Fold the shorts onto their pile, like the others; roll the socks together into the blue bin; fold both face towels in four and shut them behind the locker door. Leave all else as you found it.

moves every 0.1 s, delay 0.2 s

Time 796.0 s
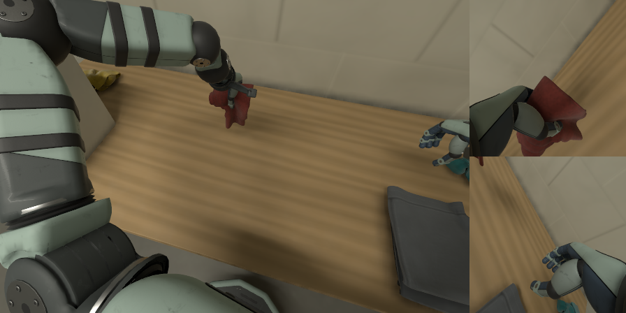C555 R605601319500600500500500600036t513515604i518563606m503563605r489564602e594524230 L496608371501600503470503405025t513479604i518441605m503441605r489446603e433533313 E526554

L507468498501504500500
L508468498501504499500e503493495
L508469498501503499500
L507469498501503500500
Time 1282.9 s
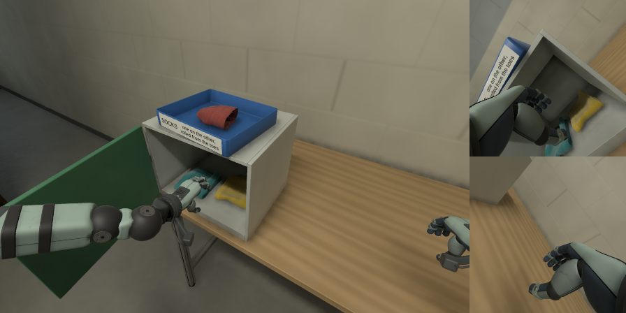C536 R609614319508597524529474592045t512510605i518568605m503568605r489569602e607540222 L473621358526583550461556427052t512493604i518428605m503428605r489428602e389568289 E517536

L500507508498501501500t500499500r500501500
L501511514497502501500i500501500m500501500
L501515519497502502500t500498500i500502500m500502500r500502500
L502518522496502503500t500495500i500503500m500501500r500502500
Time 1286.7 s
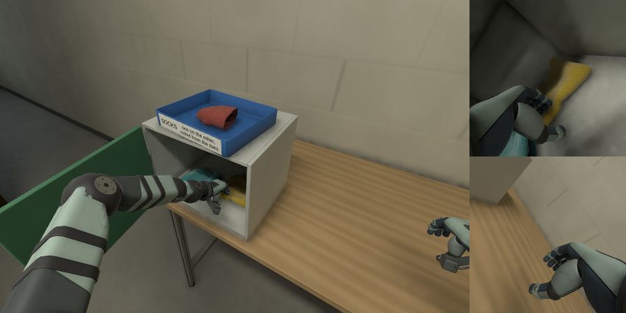C536 R608614318508597524529474592045t512510605i518568605m503568605r489569602e607540222 L484660395513597521447524419041t513487604i518433605m503433605r490433602e431578317 E517536

hold
L499493499
L499486499
L499479497
L498475495501500500500t500501500
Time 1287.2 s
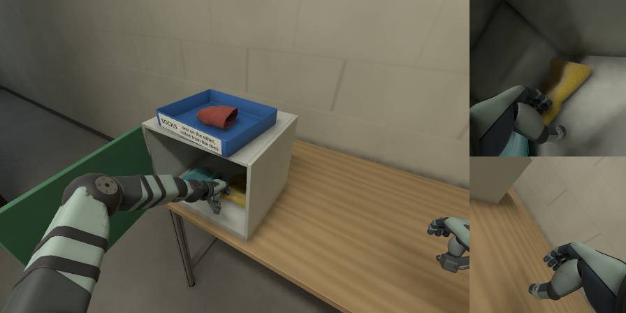C536 R608614318508597524529474592045t512510605i518568605m503568605r489569602e607540222 L484659394513597520447524419042t513487604i518433605m503433605r490433602e431577317 E517536

L497473490503500498500
L495475483505500497500i500499500m500499500r500499500
L495477474506500496500e471489488
L495478468506500496500t500501500e468490485
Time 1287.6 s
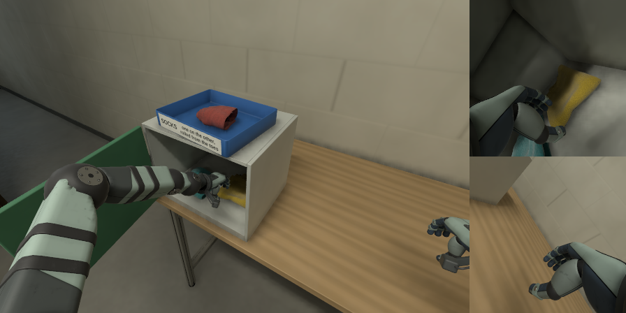C536 R608614318508597524529474592045t512510605i518568605m503568605r489569602e607540222 L484649393514596523448527419042t513488604i518433605m503433605r490433602e427570315 E517536

L493479466506500496500m500499500r500499500
L492480466506500496500t500502500i500499500m500499500r500499500
L491480468506500495500m500499500
L490479471507500495500i500498500m500499500r500499500
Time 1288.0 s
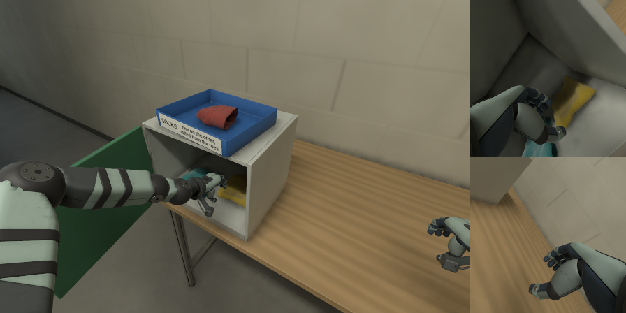C536 R608614318508597524529474592045t512510605i518568605m503568605r489569602e607540222 L482639381520593531450537422043t512489604i518433605m503432605r489432602e413564309 E517536

L489479472507500496500t500501500m500498500r500498500
L489479473506500496500t500501500
L488480475506500496500t500502500i500499500
L489483478505501497500r500499500
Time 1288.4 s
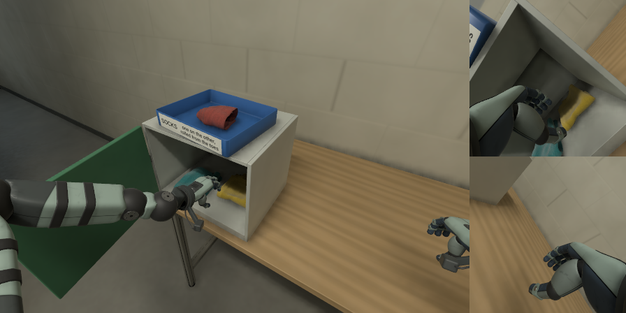C536 R608614319508597524529474592045t512510605i518568605m503568605r489569602e607540222 L478630368526588541453548426046t512490604i518431605m503431605r489431602e400564300 E517536

L491487483504501497500i500499500m500499500
L494491488503500498500
L497495493
hold
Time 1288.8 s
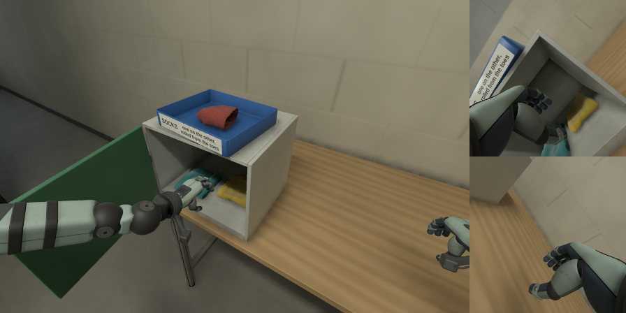C536 R609614319508597524529474592045t512510605i518568605m503568605r489569602e608540222 L474623359531583547455556431049t512492604i518430605m503430605r489429602e389568290 E517536

hold
L496493497501501499500m500501500
L491486493503501498500t500498500i500502500r500502500
L485478489504501497500t500496500
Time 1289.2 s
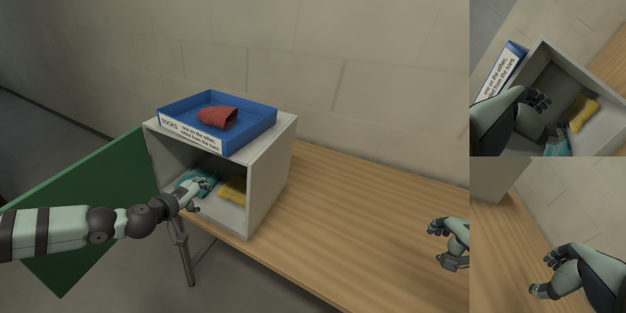C536 R608614319508597524529474592045t512510605i518568605m503568605r489569602e607540222 L473621358531582548455557431049t512492604i518430605m503429605r489429602e386570286 E517536

L481473486505501496500t501488500i499507500m500503500r500504500
L478469484507502495500t500497500i500503500r500502500
L476468484507503495500t500494500i500504500r500504500e489560460
L474468484507503495500t501484497i500510499m500506499
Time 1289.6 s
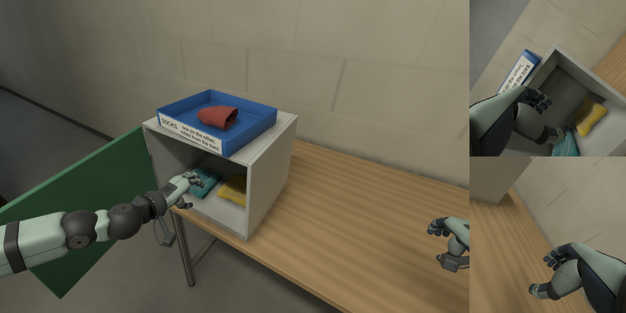C536 R608614319508597524529474592045t512510605i518568605m503568605r489569602e607540222 L468613354535578552457563435044t513488604i518432605m503431605r489431602e379581276 E517536

L472471483507502495500t500499500i500503500m500503500
L471472483507503495500t500499500i500501500m500501500r500503500
L470473483507504495500t499507501i500498500m500500501r500502500
L468473483506504495500r500503500
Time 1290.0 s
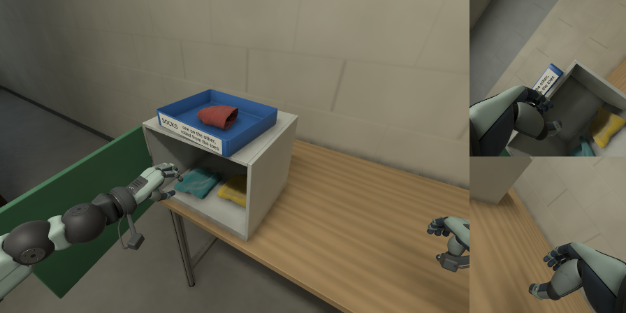C536 R609614319508597524529474592045t512510605i518568605m503568605r489569602e608540222 L457599348543568559460573445025t513476603i518441605m503436605r489435602e377604260 E517536

L466473483505505496500t500496500i500503500m500502500r500503500
L465473483505505496500t500500501i500500501r500501500
L463474483505505495500t500498501i500503501m500504500r500503500
L462476483505506495500i500502500m500505500
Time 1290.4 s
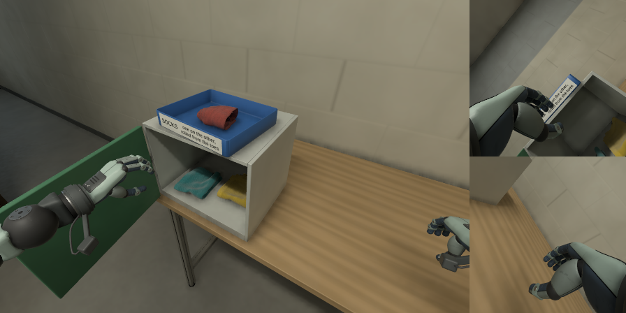C536 R609614319508597524529474592045t512510605i518568605m503568605r489569602e608540223 L443587341551559562462580454031t512481604i518439605m503436605r489438602e379613250 E517536

L461478484505506496500t501492499i500506499m500502500r500504500
L461481486505505496500t502480494i500512497m500505499e501502498
L461485488505505496500t500498500i500502500m500502500r500503500
L461490490504505496500t499502500m500501500
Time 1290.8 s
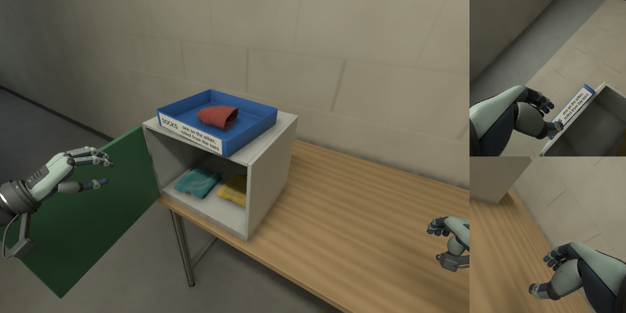C536 R609614319508597524529474592045t512510605i518568605m503568605r489569602e608540223 L427576334560551561465586463025t513479605i518442605m503440605r489441602e380616245 E517536

L460495491503505496500t499500500i499500500m500502500r500502500
L457498493502504498500t500504501i500499500
L455499496501503500500t500498500i500502500m500501500r500502500
L453499498501503500500t501489496i500507498m500503499
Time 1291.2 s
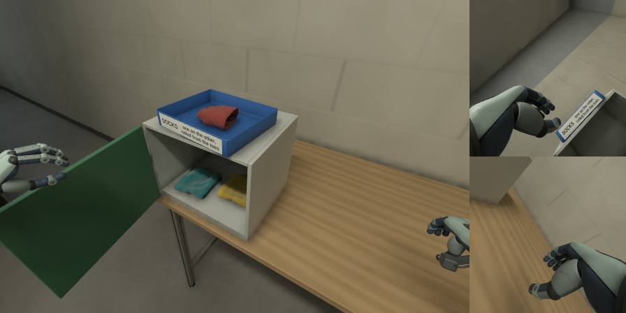C536 R609614319508597524529474592045t512510605i518568605m503568605r489569602e608540223 L410572330568543560468590471016t513473604i517446605m503442605r490444602e379615244 E517536

L453500500500503500500t500501501i500501501m500502501r500502500
L455500503t500501500i500499500m500500501
L459501506500502500500t500496499i500502499m500502499
L464507508500502500500t500504501i500499500m500502500r500501500
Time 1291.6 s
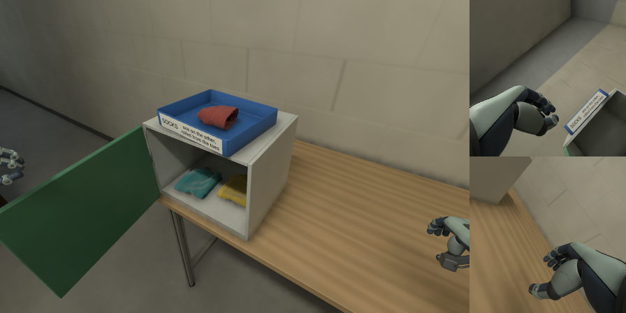C536 R609614319508597524529474592045t512510605i518568605m503568605r489569602e608540223 L389572329571542557467591474006t513467602i517451604m503446605r490446602e375602244 E517536

L469515510
L476528509
L484539506m500501500
L494539501t500501500e502506511
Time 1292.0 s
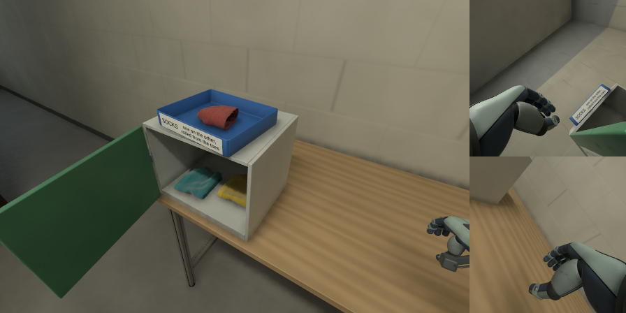C536 R609614319508597524529474592045t512510605i518568605m503568605r489569602e608540223 L373575333573542555467591475010t513471604i517449605m503447605r490447602e373587251 E517536

L503534498500500501500
L508526496
L508518495
L506509496
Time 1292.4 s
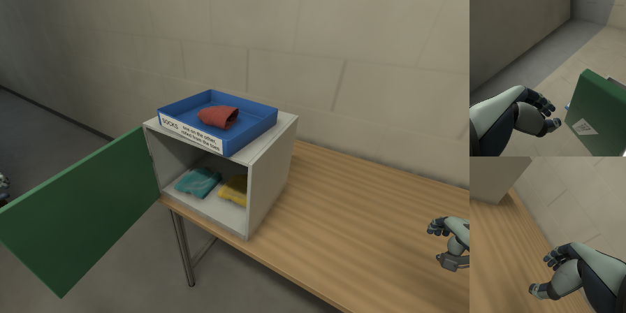C536 R609614319508597524529474592045t512510605i518568605m503568605r489569602e608540222 L370591335572542555467591475013t513474604i517448605m503448605r490447602e373589255 E517536

L503503498
hold
hold
hold
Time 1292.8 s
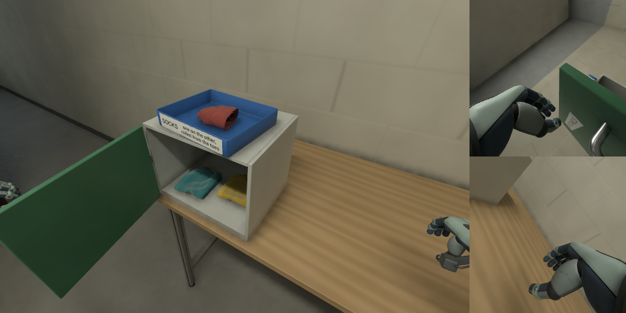C536 R609614319508597524529474592045t512510605i518568605m503568605r489569602e608540223 L372597334572542555466591475013t513474604i517448605m503448605r490447602e373592253 E517536

hold
L501498498
L501497498
hold
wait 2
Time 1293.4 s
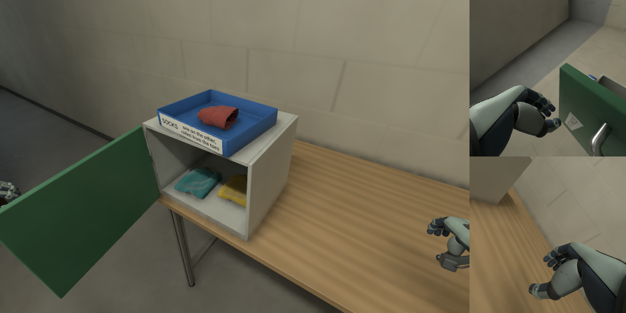C536 R609614319508597524529474592045t512510605i518568605m503568605r489569602e608540223 L372596334572542555466591475013t513474604i517448605m503448605r490447602e373592253 E517536

hold
Le500505494
Le500508490
Le500508490
hold
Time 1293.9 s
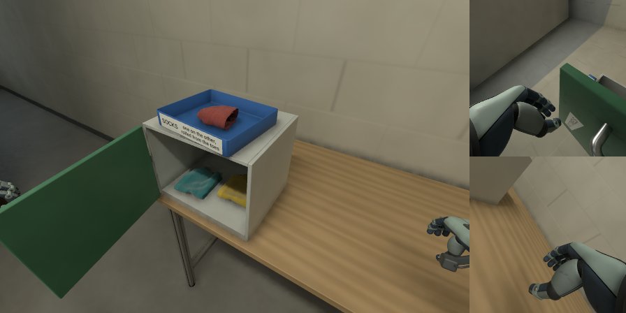C536 R609614319508597524529474592045t512510605i518568605m503568605r489569602e608540222 L372596334572543555466591474013t513474604i517448605m503448605r490447602e373592252 E517536

Le501506493
hold
hold
Le502505497
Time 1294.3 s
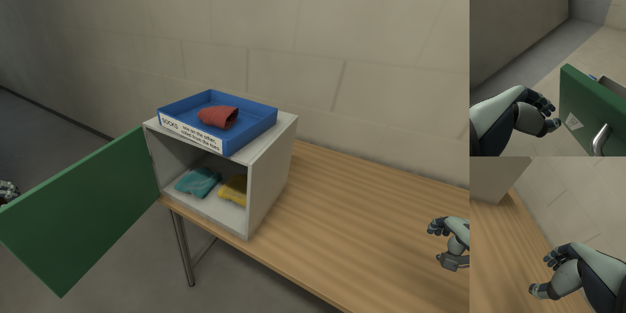C536 R609614319508597524529474592045t512510605i518568605m503568605r489569602e608540222 L372596334572543554466590474013t513474604i517448605m503448605r490447602e373595248 E517536

hold
L503499497
L505499496
L509499494
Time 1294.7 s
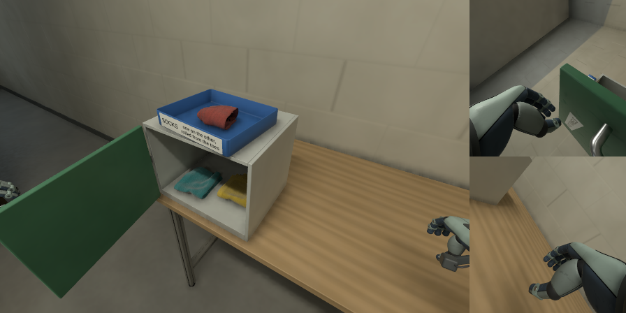C536 R609614319508597524529474592045t512510605i518568605m503568605r489569602e608540223 L372596334572543555466591474013t513474604i517448605m503448605r490447602e374597247 E517536

L514498492
L519498490
L523499489
L526499488500501500500e502499480
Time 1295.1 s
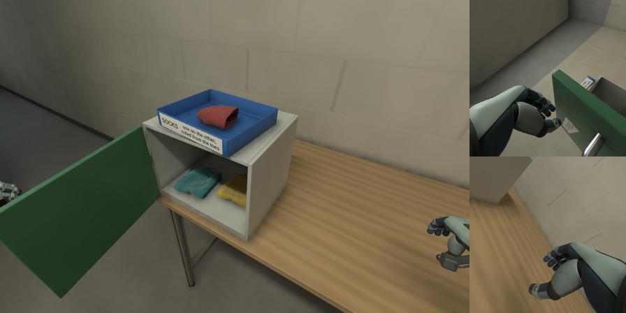C536 R609613319508597524529474592045t512510605i518568605m503568605r489569602e608540222 L376596332572542555466591475013t513474604i517448605m503448605r490447602e374597242 E517536

L529499488500502500500
L532499488500502499500
L533499489501502499500
L533499490501502500500
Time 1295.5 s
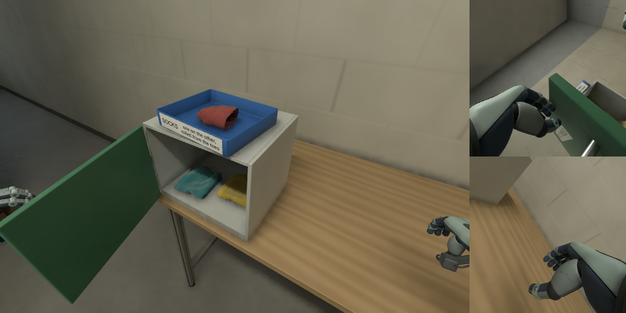C536 R609614319508597524529474592045t512510605i518568605m503568605r489569602e608540223 L388596327573543553466590475013t513474604i517448605m503448605r490447602e375597233 E517536

L533500491
L534500492
L534499494
L534499496e503502492
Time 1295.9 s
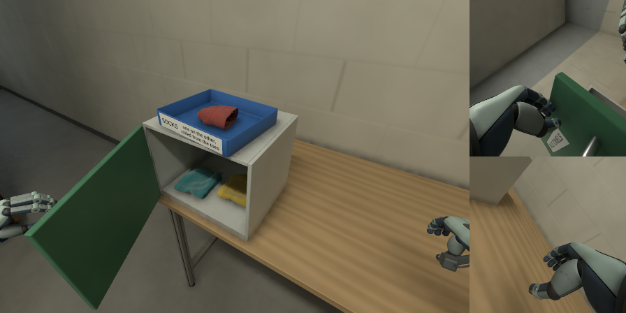C536 R609614319508597524529474592045t512510605i518568605m503568605r489569602e608540223 L402596323574542552465591476013t513474604i517448605m503448605r490447602e376597226 E517536

L533500497e502502494
L533499498500499500500
L533499500500497500500
L534499501500497500500
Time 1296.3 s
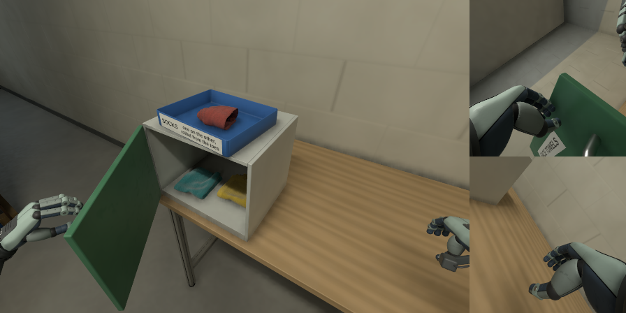C536 R609614319508597524529474592045t512510605i518568605m503568605r489569602e608540223 L417596322574542552465591476013t513474604i517448605m503448605r490447602e377597222 E517536

L534499502500497500500
L533499504500497500500
L533499505500497500500
L533499506500497500500
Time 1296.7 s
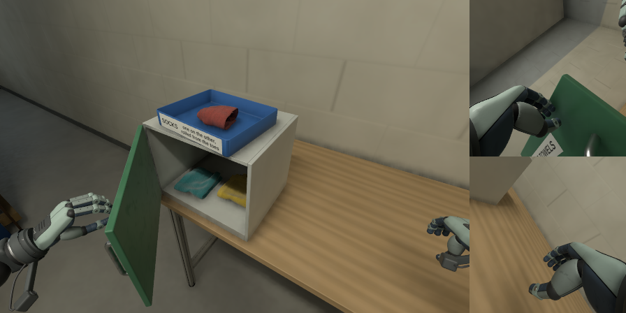C536 R609614319508597524529474592045t512510605i518568605m503568605r489569602e608540223 L431596323571542556467591474013t513474604i517448605m503448605r490447602e377596222 E517536

L532499508500497500500e496505519
L532499509500497500500e497509523
L532500511500496500500
L531499512501496500500
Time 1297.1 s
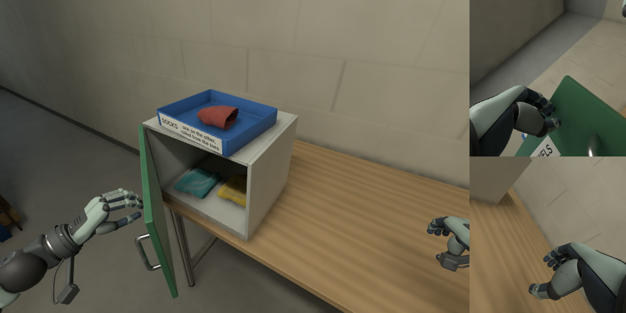C536 R609614319508597524529474592045t512510605i518568605m503568605r489569602e608540223 L447596328568542559468591472013t513474604i517448605m503448605r490447602e375598231 E517536

L530499513500497500500
L529499514500497500500
L527500515500496500500
L526499516500496500500
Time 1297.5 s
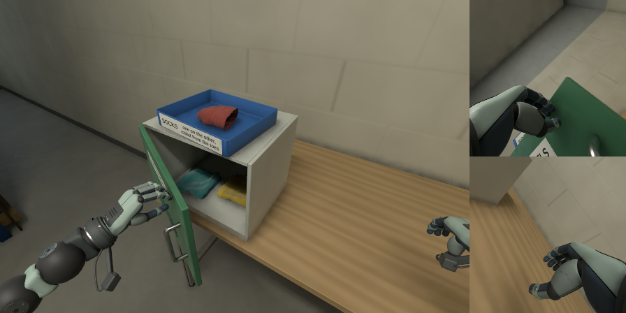C536 R609614319508597524529474592045t512510605i518568605m503568605r489569602e608540223 L459596333566543562469591471013t513474604i517448605m503448605r490447602e374598242 E517536

L526499516500497500500
L525499517501497500500
L522499517501496500500
L520499516500496500500
